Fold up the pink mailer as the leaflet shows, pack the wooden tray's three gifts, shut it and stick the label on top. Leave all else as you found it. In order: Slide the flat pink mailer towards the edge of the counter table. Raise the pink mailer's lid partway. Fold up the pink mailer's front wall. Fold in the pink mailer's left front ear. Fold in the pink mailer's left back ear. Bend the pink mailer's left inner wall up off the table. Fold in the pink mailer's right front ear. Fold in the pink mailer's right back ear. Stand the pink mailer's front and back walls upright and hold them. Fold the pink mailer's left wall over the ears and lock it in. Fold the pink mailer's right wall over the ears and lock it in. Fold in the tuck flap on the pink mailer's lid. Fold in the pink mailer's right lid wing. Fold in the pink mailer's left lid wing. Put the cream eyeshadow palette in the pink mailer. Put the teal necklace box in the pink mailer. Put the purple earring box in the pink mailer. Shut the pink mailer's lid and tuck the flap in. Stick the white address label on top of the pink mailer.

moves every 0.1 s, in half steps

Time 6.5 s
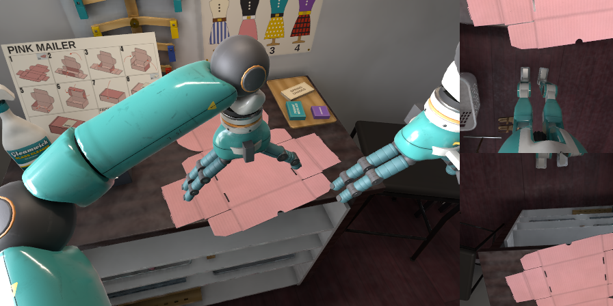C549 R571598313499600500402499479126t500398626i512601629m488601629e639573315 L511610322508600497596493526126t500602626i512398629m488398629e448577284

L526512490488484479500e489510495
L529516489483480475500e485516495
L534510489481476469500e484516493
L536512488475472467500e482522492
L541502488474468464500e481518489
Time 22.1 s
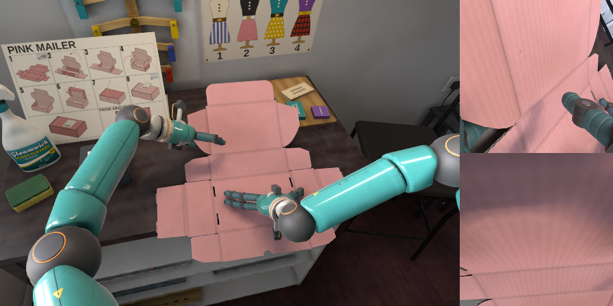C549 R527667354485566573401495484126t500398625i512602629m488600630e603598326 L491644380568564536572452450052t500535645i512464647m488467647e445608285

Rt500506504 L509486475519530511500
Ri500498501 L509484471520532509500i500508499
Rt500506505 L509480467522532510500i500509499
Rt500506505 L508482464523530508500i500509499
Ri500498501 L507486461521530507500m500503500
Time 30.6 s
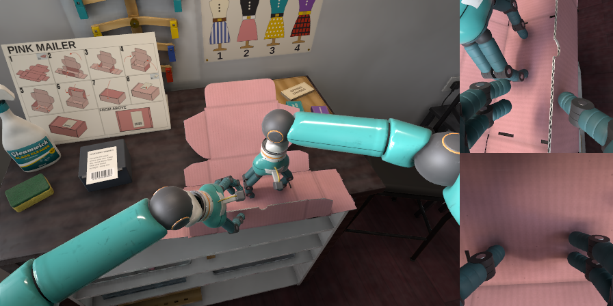C549 R529665356498600500401498483064t500459646i512540647m488540647e597597325 L509651333550572548519546413046t500530645i512467646m488467647e421613258

Rt500499499i500503500 L489508438516516503500t500498500
L493506473t500501500
Lt500504500
R501516498 L501500503500502500500t500505500
Rm500503501
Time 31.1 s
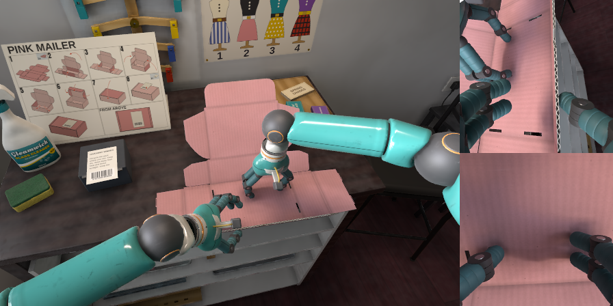C549 R529665356498600500401498483066t500459645i512541646m488542646e597597325 L507652325553569550511552415047t500531645i512467646m488467647e417612250

Rt500500501m500502501 Lt500503500
Ri500502501
Rm500502501
Rm500501501
hold
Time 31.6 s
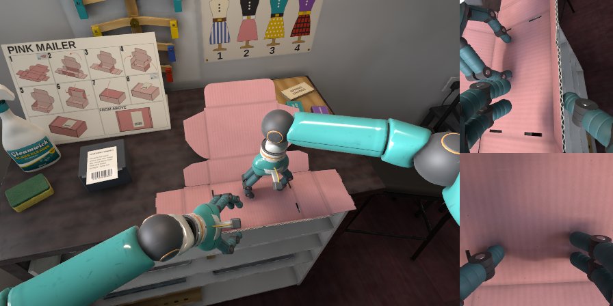C549 R529665356498600500401499483066t500459646i512541647m488542647e597597325 L507652325553569550511552415050t500534645i512467646m488467647e417612250

L493504501492500499500t500507500i500493500m500492500
Rm500500501 L484512502478498495500
Ri500501501 L474518504468498492500m500493500
Rm500499500 L472520503465500491500
L472520503463500490500
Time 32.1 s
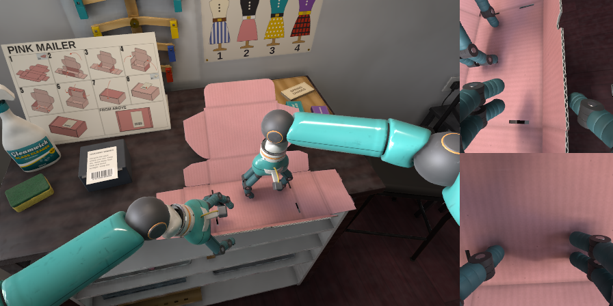C549 R529665356498600500401498483066t500458646i512541647m488542647e597597325 L502656325558575532515529406064t500541645i512460646m488460647e418611251

R503518499m500499500 L474518504463498490500
L472518503467498491500
Rm500498500 L468518503468498492500
L462516502475500493500
L449512501486500496500
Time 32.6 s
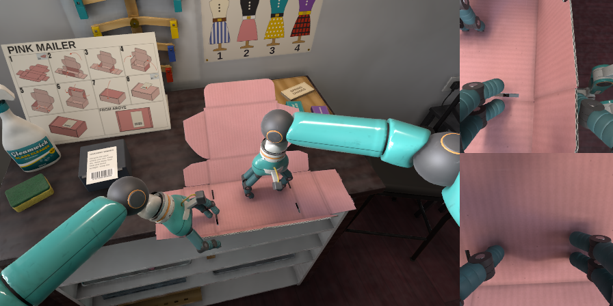C549 R528665356498600500401498483066t500458646i512541647m488542647e597597325 L493660324563576511517501401064t500541645i512460646m488460647e419614253

L442508502
Ri500501501 L447504511e494492489
Rm500497501 L464500530e504496511
L485496552e517504536
Rm500497500 L507494562e527508552
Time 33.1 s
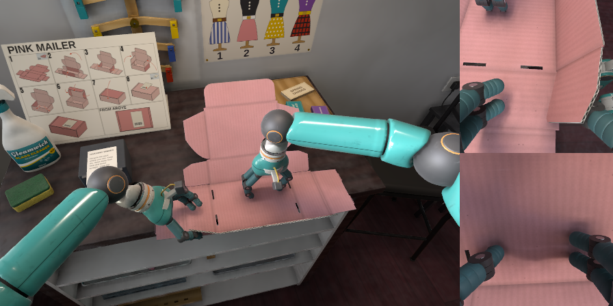C549 R528665356498600500401498483066t500458646i512541647m488541647e597597325 L483660332564576511517500401065t500542645i512460646m488460647e420614254

L522492563t500500501
Rt500500499 L536494551
Rm500497500 L551498534
L559498516t500498500
L555500499
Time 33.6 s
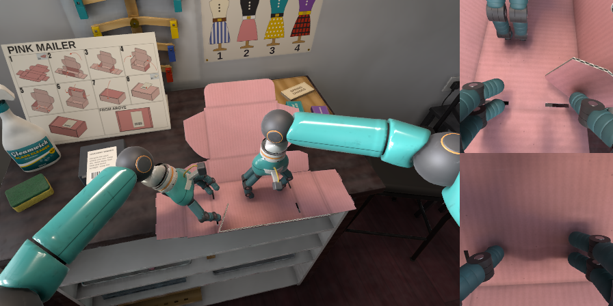C549 R528665356498600500401498483065t500458645i512540647m488540646e597597325 L495658341563577511517500401065t500542646i512460646m488460647e427616267

Rt500500501 L546504486t500498500
L536508474
L524510471
L515508476t500501500
L501502494
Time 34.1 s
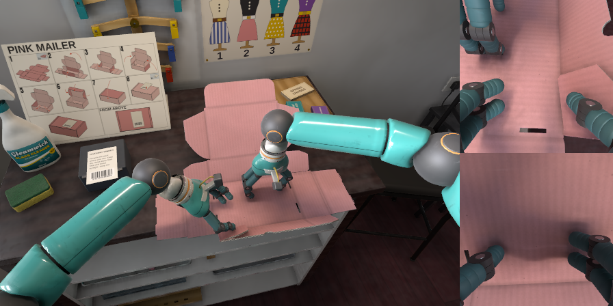C549 R528665356498600500401498483065t500458646i512540647m488540647e597597325 L503660335563577511517500401062t500539646i512460646m488460647e427617265

L477494522t500502500
Rm500499500 L449490534t500502500
L423492524t500502500e489486491
L416492517496496498500
L430488523492486494500
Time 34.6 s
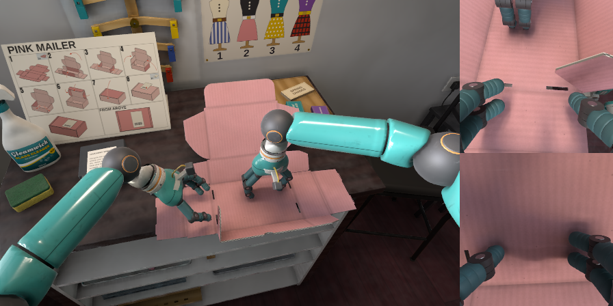C549 R528665356499600500401499483065t500458646i512540647m488540646e597597325 L486657341564576511520498402065t500542646i512460646m488460647e425614264

L451486535489478491500
L464482545485472489500
L471480549483470488500
Rm500500501 L473480549483470488500
L472482551485470489500
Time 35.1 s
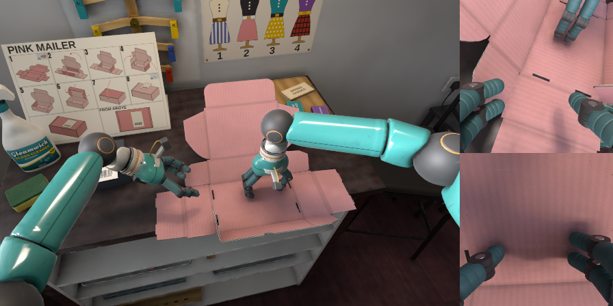C549 R528665356499600500401499483065t500459646i512540647m488540647e597597325 L477651353568570519544481412065t500542646i512460646m488460647e428614268

L473482549483470488500
L471480549483468488500
Ri500502500 L471480550484468486500
L473480549484468486500
L473480549483470488500
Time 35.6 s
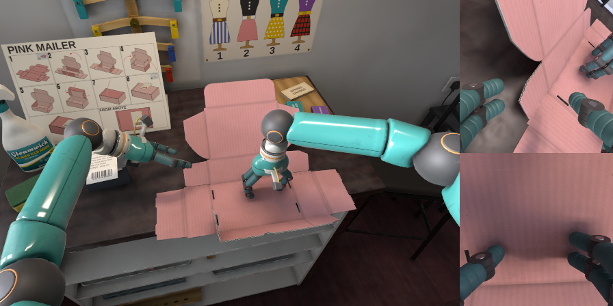C549 R528665356498600500401498483065t500459646i512540647m488540647e597597325 L469645367570565529564461433065t500542646i512460646m488460647e433612275

Rm500501500 L479482547485470489500
L495492544483470490500
R503518499 L503498532484476491500
Rt500499500 L503500517
hold
